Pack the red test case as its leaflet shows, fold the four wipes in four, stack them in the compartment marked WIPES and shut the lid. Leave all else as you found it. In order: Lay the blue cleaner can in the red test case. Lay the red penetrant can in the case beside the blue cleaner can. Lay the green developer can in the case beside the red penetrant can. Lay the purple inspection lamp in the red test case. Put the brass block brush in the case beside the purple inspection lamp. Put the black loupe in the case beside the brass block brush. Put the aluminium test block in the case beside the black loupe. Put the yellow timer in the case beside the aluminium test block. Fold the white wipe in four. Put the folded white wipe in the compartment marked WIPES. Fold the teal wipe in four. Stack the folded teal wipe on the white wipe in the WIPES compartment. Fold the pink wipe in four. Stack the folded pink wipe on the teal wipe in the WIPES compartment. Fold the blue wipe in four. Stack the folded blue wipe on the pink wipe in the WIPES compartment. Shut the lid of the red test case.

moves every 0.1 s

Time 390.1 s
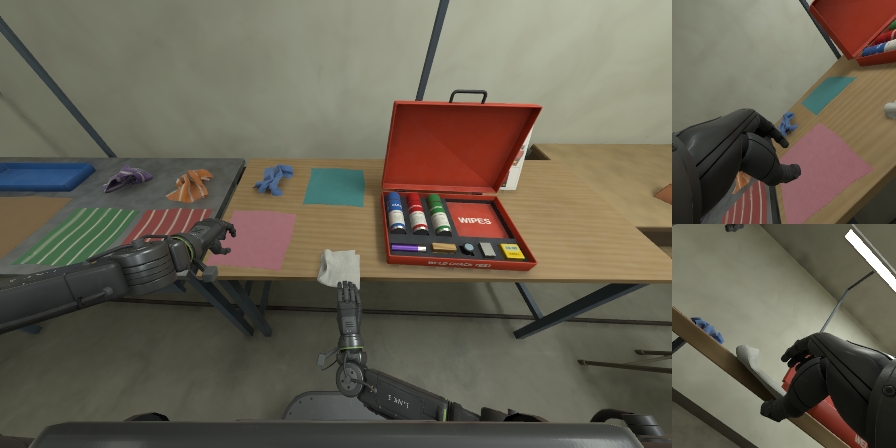C549 R504656317495548588497412547058t513504604i517575605m503575605r489575602l478574591e570627239 L435610330506594534484534407015t513480605i513441605m505463562r492466556l482467550e372556249 E500549

R500506515505500501500
R500503516
R501502516502500500500
R501501515
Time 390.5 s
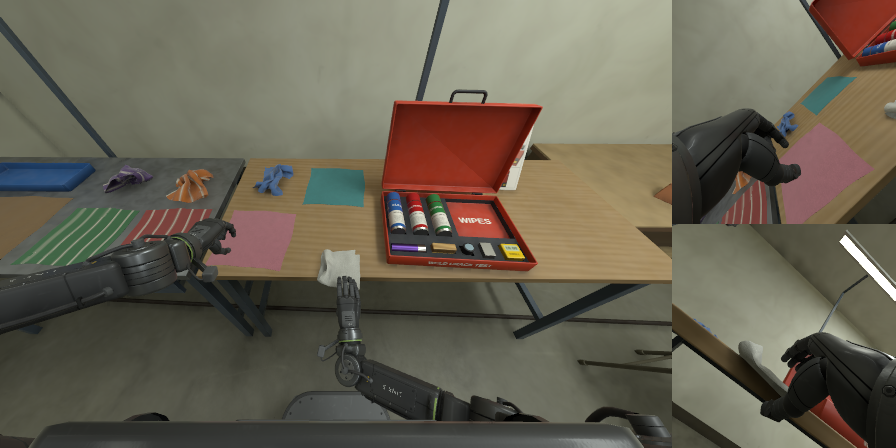C549 R503658323494543590497410543058t513504604i517575605m503575605r489575602l478574591e568627243 L435610330506594534484534407015t513480605i513441605m505463562r492466556l482467550e372556249 E500549

R501500515
R500500515
R500499514
R501500512
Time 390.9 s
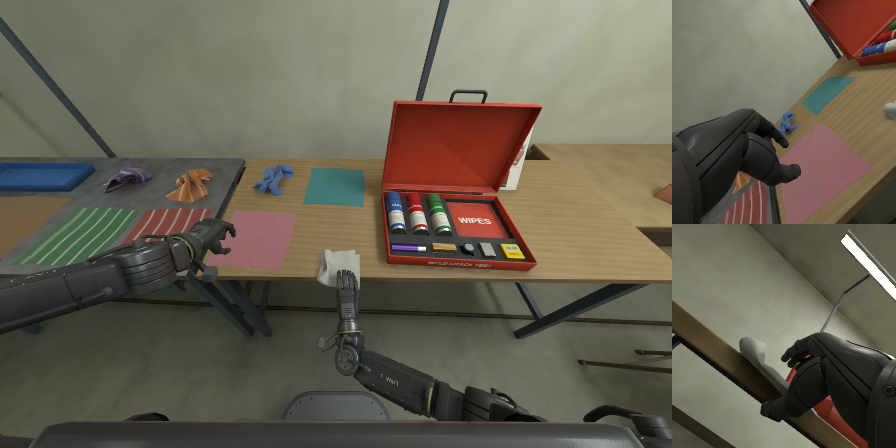C549 R503658328495542590497409542058t513504604i517575605m503575605r489575602l478574591e566627247 L435610330506594534484534407015t513480605i513441605m505463562r492466556l482467550e372556249 E500549

hold
R501499503
hold
hold
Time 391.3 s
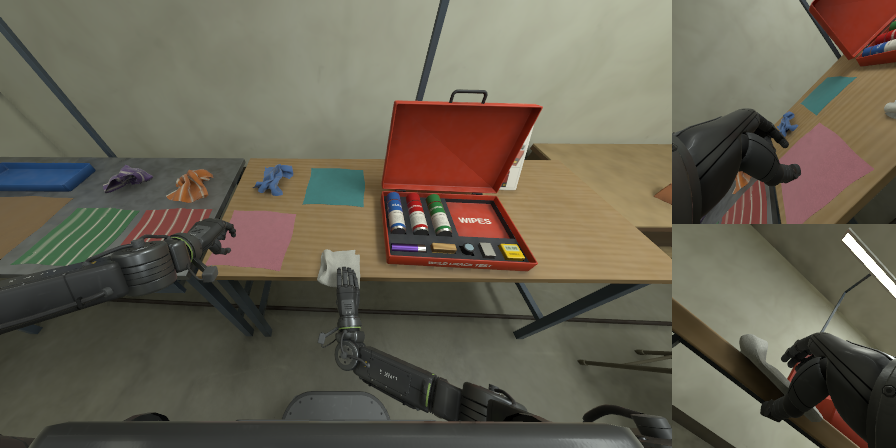C549 R503658330495542590497409542058t513504604i517575605m503575605r489575602l478574591e566627248 L435610330506594534484534407015t513480605i513441605m505463562r492466556l482467550e372556249 E500549

hold
Rt500504500i500496500m500497500r500498500l499497500
Rt500506500i500494500m500495500r500495500l499495500
Rt500506500i500494500m500495500l499495500
Rt500505500i501494500m500495500r500495500l500495500
